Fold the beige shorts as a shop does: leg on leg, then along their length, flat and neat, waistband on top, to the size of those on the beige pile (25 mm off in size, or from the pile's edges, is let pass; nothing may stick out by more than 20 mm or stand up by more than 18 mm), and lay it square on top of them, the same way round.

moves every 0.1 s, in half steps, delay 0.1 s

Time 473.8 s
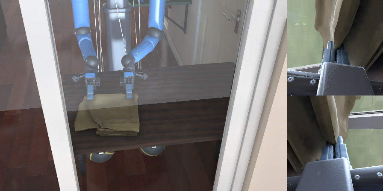C535 R433746585507539408503408461008e405712714 L481746588506540408498592540008e515714712

R500500503
hold
hold
R498500503 L500500503
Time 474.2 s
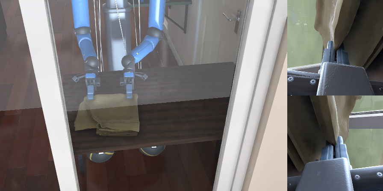C535 R433747585507539408503408461008e405712715 L481747588506539408497592539007e515714712

R498502506 L499502504
R498504509498502499500 L498504509
R499506512 L499506512497500500500
R498506513497502500500 L499508512
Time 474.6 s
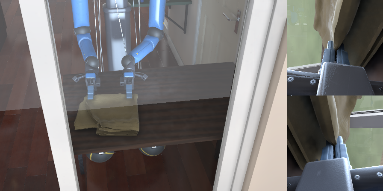C535 R433748587506539408502408461008e404712715 L481748590506539408497592539007e515714713

R496508515 L499508512498502499500
R498508516 L499506512
R498508513 L499506512
R498504509 L498506509
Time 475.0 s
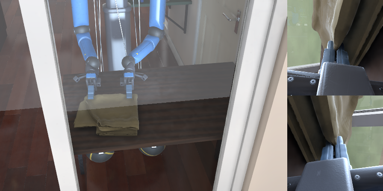C535 R432750590506538408502407462008e403711718 L481749592506538408498592538007e516714715

R500504507497502500500 L501504506497500500500
R499502504 L500502503
R499500502500500500500
hold
